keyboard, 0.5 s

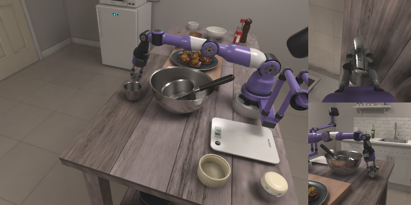R -65 479 823, -22 97 12, 97 23 -4, 17. Camera 540, 3 61 79, 100 -5 0

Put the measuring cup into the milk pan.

> d37 r103 s5 k2 e12 j2 x17
